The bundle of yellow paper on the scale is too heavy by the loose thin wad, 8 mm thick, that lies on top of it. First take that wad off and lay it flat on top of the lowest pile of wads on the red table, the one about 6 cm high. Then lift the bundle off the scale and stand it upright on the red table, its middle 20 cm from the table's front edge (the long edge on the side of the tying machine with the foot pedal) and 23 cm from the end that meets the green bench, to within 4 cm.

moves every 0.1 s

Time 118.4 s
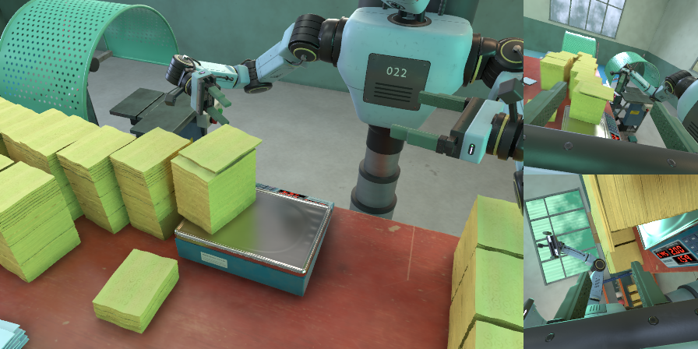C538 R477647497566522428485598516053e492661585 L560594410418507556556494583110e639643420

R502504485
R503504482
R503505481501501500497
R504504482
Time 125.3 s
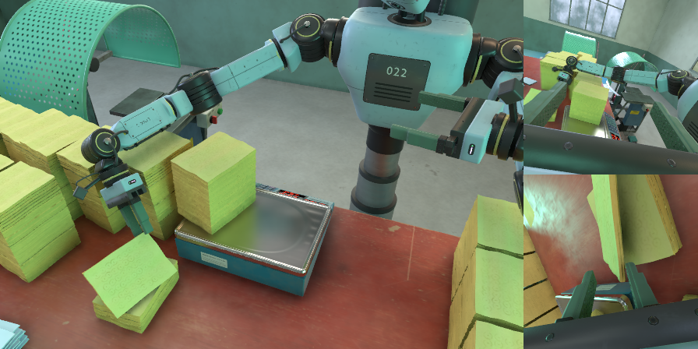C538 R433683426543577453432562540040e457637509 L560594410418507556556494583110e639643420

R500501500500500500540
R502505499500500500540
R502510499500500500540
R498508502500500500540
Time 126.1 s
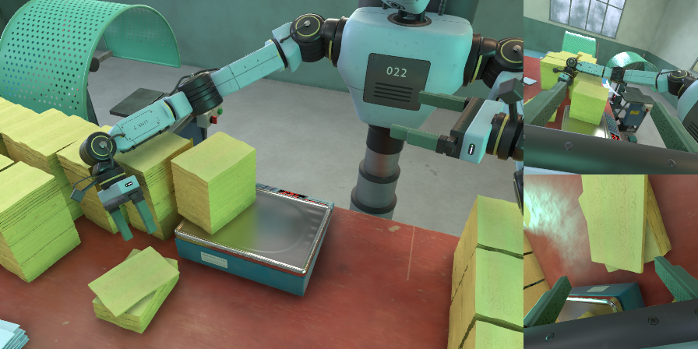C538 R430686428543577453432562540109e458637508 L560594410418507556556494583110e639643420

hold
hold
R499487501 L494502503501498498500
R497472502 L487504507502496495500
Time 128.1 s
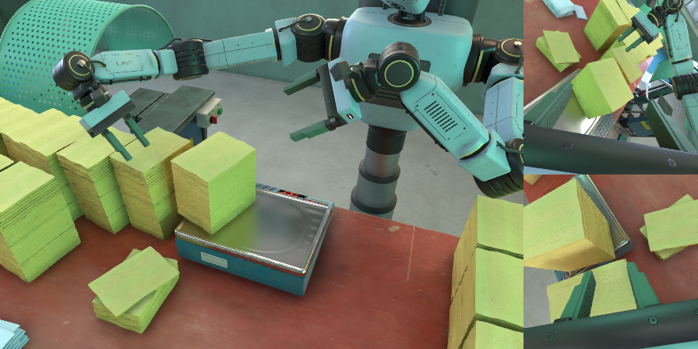C538 R429647457555581479443518420042e450618521 L511612437418555515485453587096e614628420

R501491521489472509500e497491514 L477520512504490489500
R501491521489472509490e498493516 L479522510504491489500
R501492520488472509500e497493516 L482524508504491490500
R502492519489472509492 L485526505504492491497
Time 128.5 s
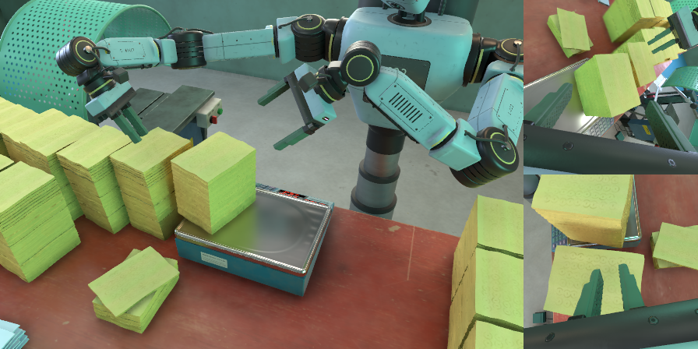C538 R429643466551585487481497402022e448615528 L502622442426567508465452580096e604625424

R505493517489473509500 L487528503503493491500
R507495515489474509495 L490530500503493492500
R510498513490474509500 L492529499503494493500
R514499510490474508500 L494529497503495494500
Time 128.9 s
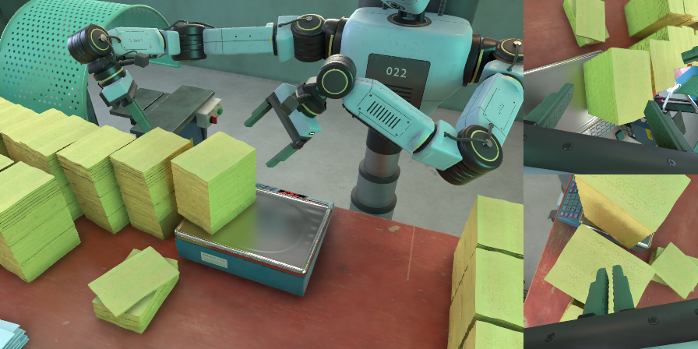C538 R432641473543590492523481405008e448613537 L497635442434575505451453573093e599627427

R519502507490475508500 L497529495502495495500
R523504504490476508492 L498529494501496496500
R528507501491476508500 L499527494501497496500
R531509498491477507500 L500525494501497496500
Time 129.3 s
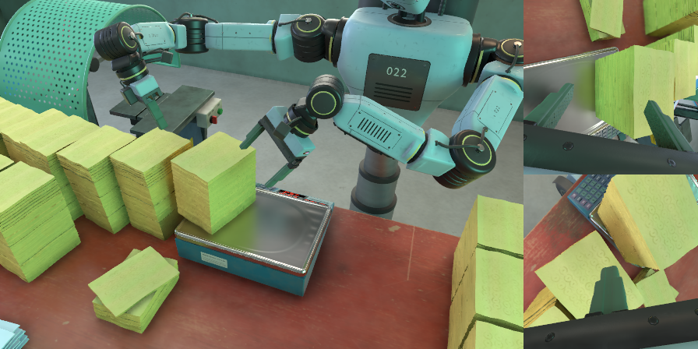C538 R442643475534594493559473424000e449612546 L496647440439579503444454569093e598631429

R528509496493482505500 L501520495501498498500
R522507496495487504500 L500513496501499499500
R513504497497493502500 L500507498
hold
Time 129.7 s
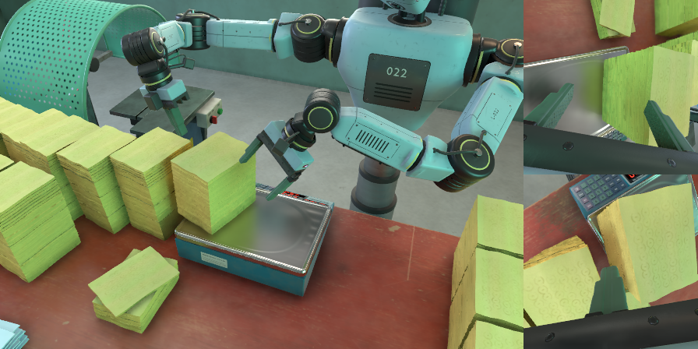C538 R452646474530595492575471440000e449611550 L496654438441581503441455567093e598633430

hold
hold
R500502499 L500501500
R503508498 L498507501
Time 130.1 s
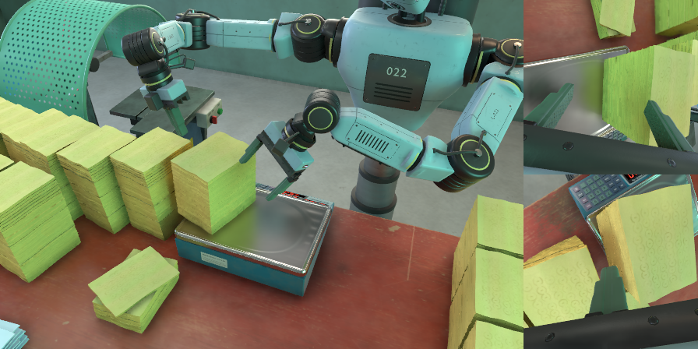C538 R452647474530595492575471440000e449611550 L496654438441581503441455567093e598633430

R505516496500501500500 L495515503
R506523495 L493521505
R507526495 L493523505
R507522496 L494519505
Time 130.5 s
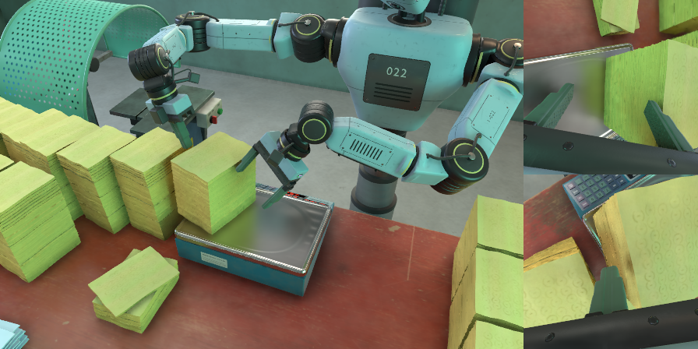C538 R455656472530595491574471440000e449612550 L494662440441581503441455567093e597637432

R506514496 L494512504
R507507495 L493505505
R509503493 L492500507
R508502494 L492498507
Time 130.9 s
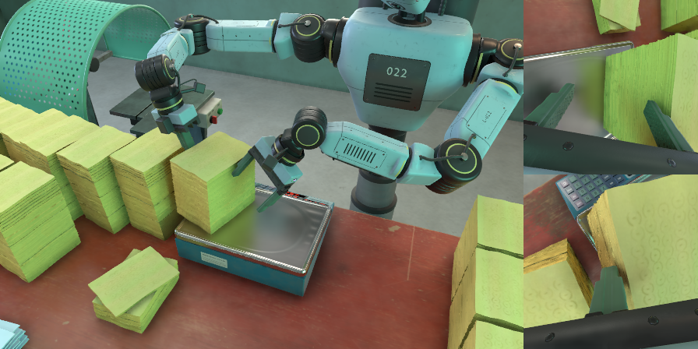C538 R457660470530595492574472439000e449613549 L491665441442581503441455567091e595638434

R508502494 L492498507
R508502494 L491499507
R509502493 L491498508501500501503
R509498493 L492495509
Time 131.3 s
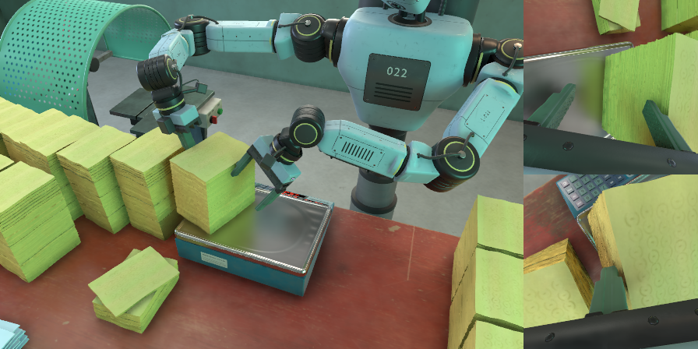C538 R458659470528596492574473439000e449614548 L491665441442581502440456567088e594637434

R509494493 L492491509
R510488493 L491485510
R511483493 L492481511
R511485493 L493483512
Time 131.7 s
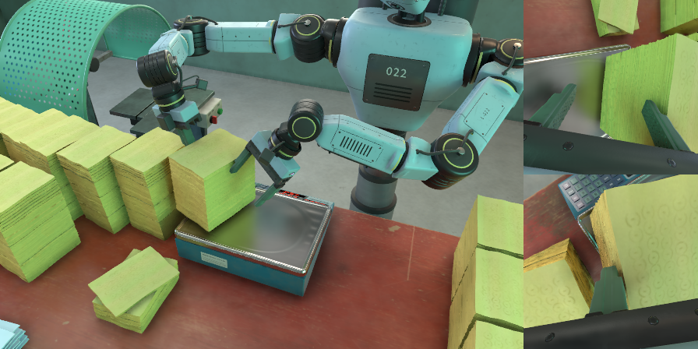C538 R458656470527596493574475438000e449613547 L490661441443582501439457567087e593635434

R510489492 L492488512501502502500
L492492512
L492494512
hold
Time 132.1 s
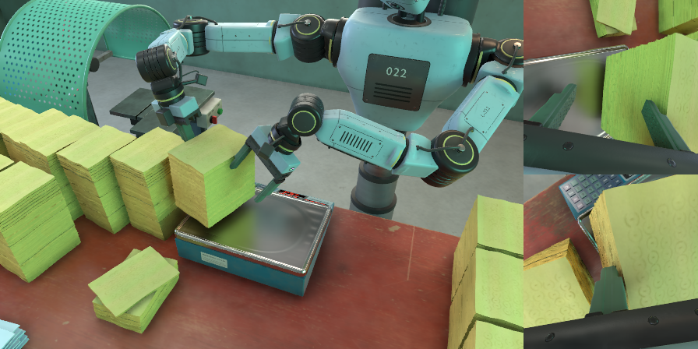C538 R458654469527596494574475438000e449613547 L490659441443582501439457567086e593633434

hold
R520498491497501497500 L499496507501504502500
R531497489497504497500 L508495503501507502500
R542497486497507496500 L516495498502510503500
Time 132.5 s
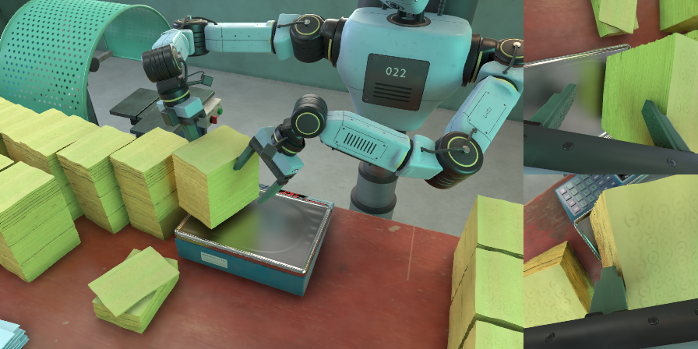C538 R462654469526596493572475435000e449613547 L493659439444583503442458569086e596634432

R548497485496509496500 L520495496502511503500
R551497484496510497500 L521496495502512502500
R551496484497510497500 L521496495502513502500
R550496483496509496500 L521496496502512502500
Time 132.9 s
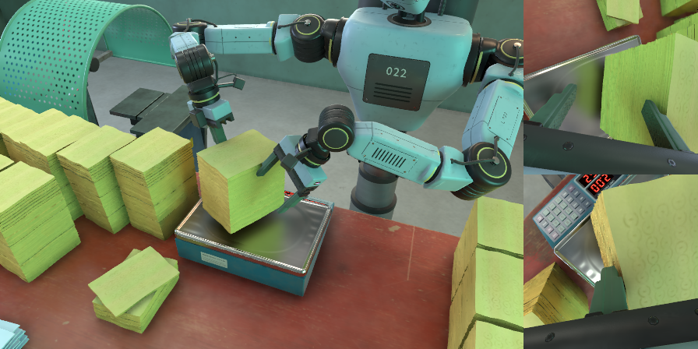C538 R479653466524596489561476425000e449615543 L506658432444582512453457577086e607636425

R549497483496509496500 L520496497502512502500
R548497483496510497500 L520497499502512502500
R548496483496510497500 L519497499502512502500
R547496483496509497500 L519497500502512501500
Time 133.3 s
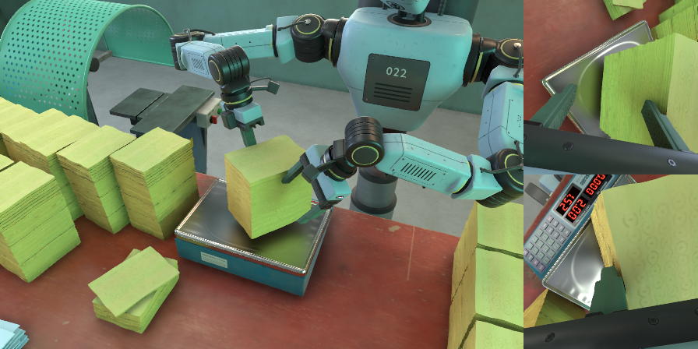C538 R497653463523596485549475417000e448619534 L518658425447582521466457583086e617636421

R546496482495509497500e503509465 L518497501502511501500
R545496482495509498500 L518496501502511501500
R545496481495509498500 L519497502502512502500
R544496480495510498500 L519497502502512501500
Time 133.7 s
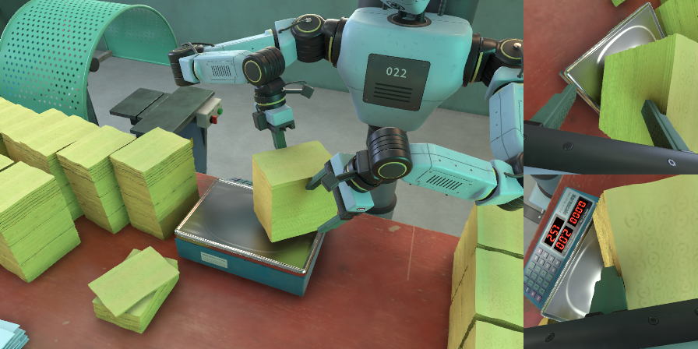C538 R512653460521596482539475411000e451623518 L528657420450582527476457587085e625636419

R545496480495510498500 L519497502502512501500
R545496479495510498500 L520497503503512501500
R546495478495511498500 L521498503503513501500
R547495477495512498500 L522498502502513501500
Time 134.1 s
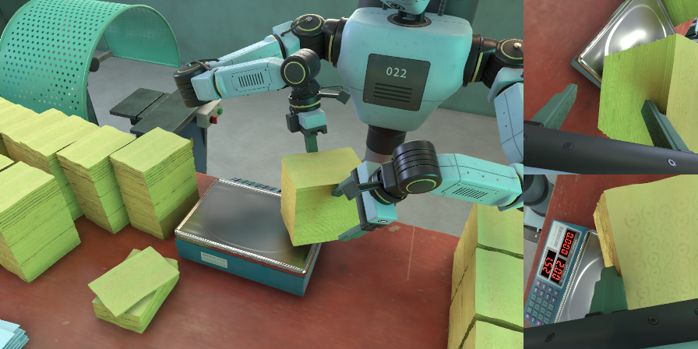C538 R532653456517596479524475406000e459626498 L541657414455582535492457590085e632635418

R548495477495512498500 L523498503502513501500
R548495476495512498500e535491451 L524498503503513500500
R547495475495512499500e535483455 L524498503503514500500
R546496475495512499500e539484459 L524499503503514500500
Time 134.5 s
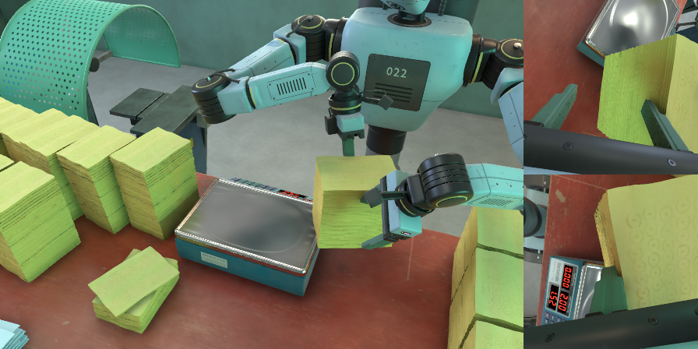C538 R552653452514596477508475403000e474624477 L553656408462582542507457590085e638634417

R546497475495513499500e541481463 L525500504502513500500e509504501
R545500474495513500500e542483467 L525503504502513500500e509505501
R542503474495512500500 L525507504503513500500e512499499
R538508475495511500500 L523511505503512500500e514496499
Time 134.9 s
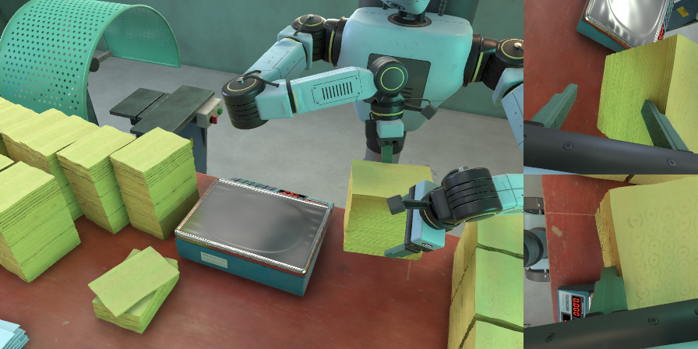C538 R571654447509596475492475403000e493618463 L566658404469582548523457587085e642633416

R534514476495510500500 L521517506503510500500
R525521479495508500500 L516523507503508500500
R515527481495506500500 L510529509503506499500
R505532484 L503534511
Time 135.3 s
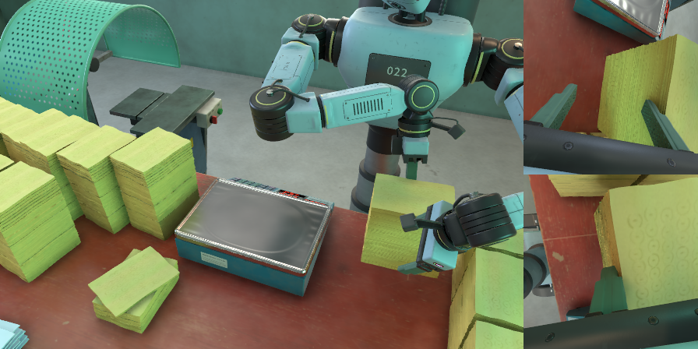C538 R584664444507596473481475405000e506623458 L573667402475582551532457585085e646634417

R499534486 L500535512
R496532487 L499534513
R496528487 L499530512
R496521486 L498524512
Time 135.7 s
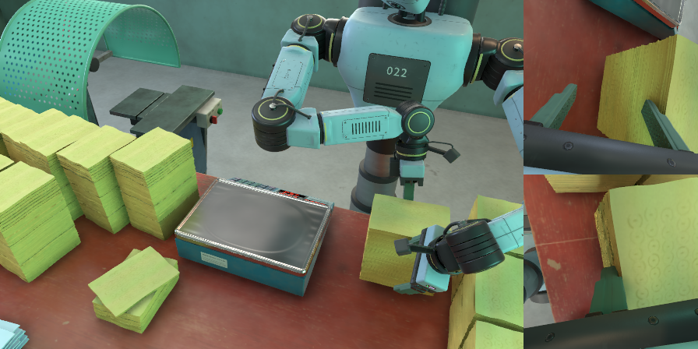C538 R585678444507596473481475405000e506631460 L574682402476582551533457584086e646640419

R496516486496501501500 L498518512
R496512487 L499515512
R496510487 L499513513
L499508513
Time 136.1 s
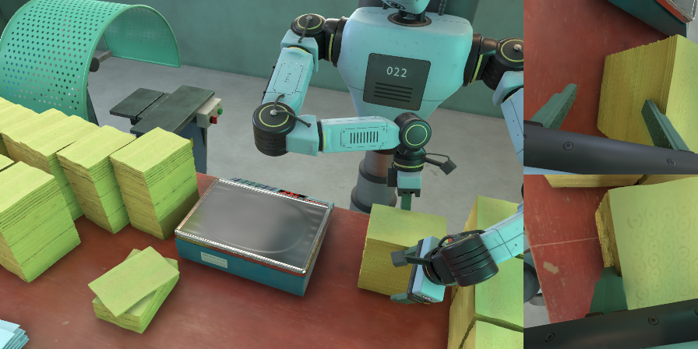C538 R585685444507596473481475405000e506634461 L574688402476582551533457584086e645642420

R496500486
hold
L499501512503501500500
hold
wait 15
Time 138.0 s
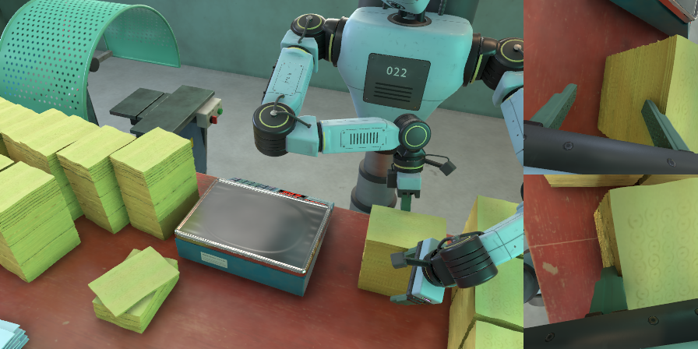C538 R585685444507596473481475405000e506634461 L574689402475582551533457584086e645643420

R498497497 L497499502
R500493506 L495495493
R501485511 L495487489
R502476513498500500510 L497477487
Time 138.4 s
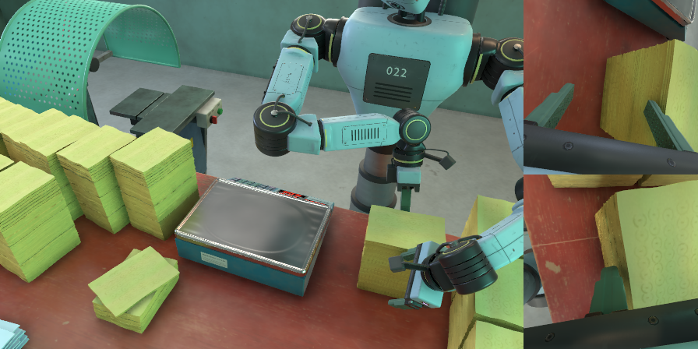C538 R585682446506595470480472406000e506633461 L572686399476581553533455583092e641640419

R501465511499500500508 L500466489
R498455508500500500540e502474493 L503456492500500500507
R491452510500500500540e494461494 L512452495
R484453513500500500540e485451497 L521454497500500500512e522472492
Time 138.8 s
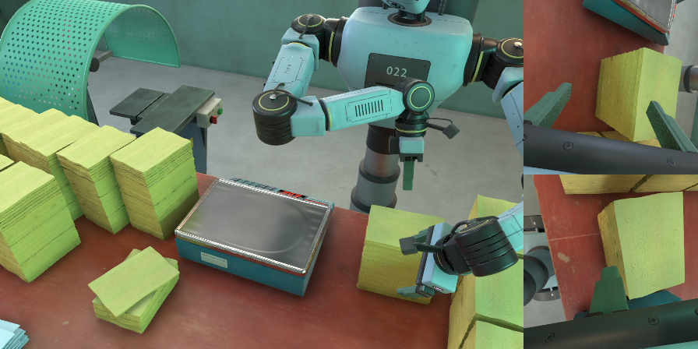C538 R583664451507595469480471406003e506622458 L574669395476581553533455583099e642632416

R478455514500500500540e479447503 L527457497e527467492
R477459515500500500540e478457508 L529461497500500499504e527470496
R480468512501500500540 L524470498e520477498
R486478508501500501540 L516479499501500500500e515482500
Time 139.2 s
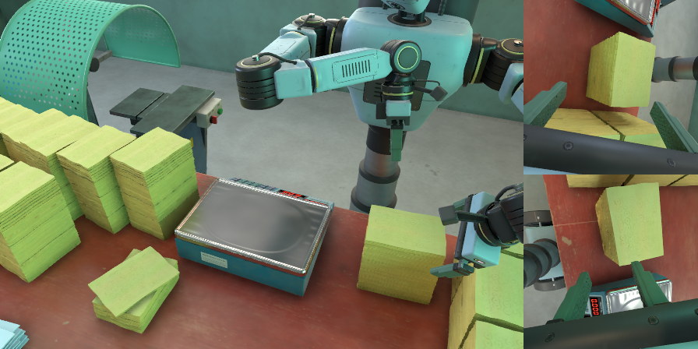C538 R574647457507595469480471407060e497604461 L585652394476582553533456583110e653620415

R492489504501500501540 L508489500e508489500
R498497501500500500535
L500500500
hold
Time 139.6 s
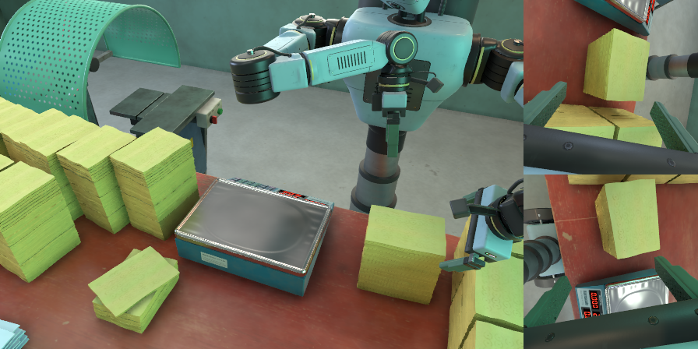C538 R572644458506595469480471406110e495603461 L588649394476581553533455583110e655617415

hold
R500500500
hold
hold
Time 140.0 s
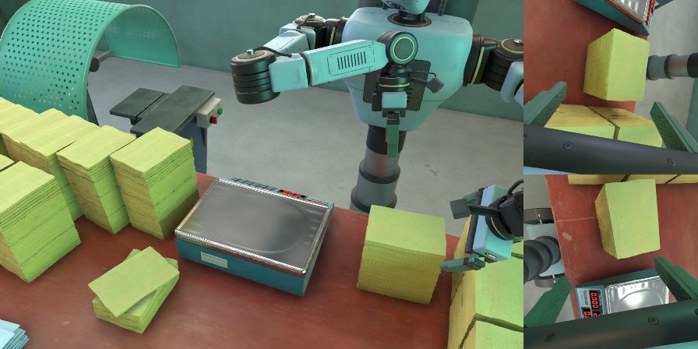C538 R572644458506595469480471406110e495603461 L588649394476581554533455583110e655617415

hold
hold
hold
hold
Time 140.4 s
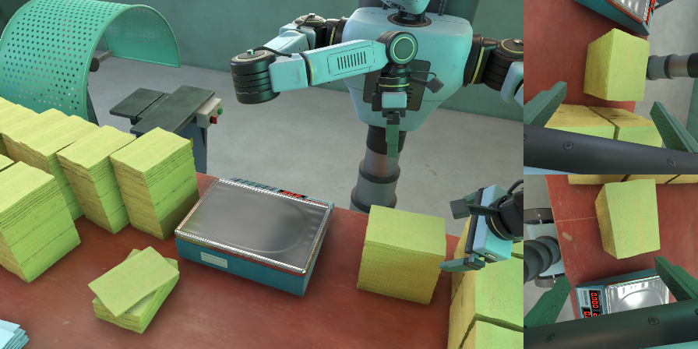C538 R572644458506595469480471406110e495603461 L588649394476581554533455583110e655617415

done
